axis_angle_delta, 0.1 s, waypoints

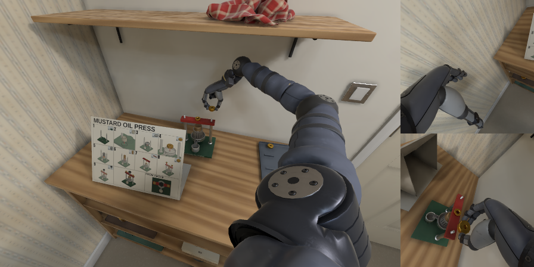R 521 -587 253, 0 0 -100, 93 36 0, 25, tips 15 26 124, 24 67 125, 6 66 125, -10 43 56, -22 42 51. L 556 254 428, 0 0 -100, -100 0 0, 96, tips 15 12 123, 21 -106 124, 4 -106 125, -13 -107 122, -28 -104 102. Base. Head -47 41. Camera 108 -61 668, 51 -55 -66, -73 -68 0

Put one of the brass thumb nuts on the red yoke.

right position: 0.0 -0.1 -0.8; rotation: 0.01 0.00 1.00 4.2; gripper: 1.1; thumb: 0.1 1.0 -0.3; index: -0.1 -0.4 -0.1; middle: 0.0 -0.6 -0.2; ring: 0.0 0.0 0.0; little: 0.0 0.0 0.0
left position: 0.0 0.0 0.0
base: 0.0 0.0 0.0
head: 0.1 0.0
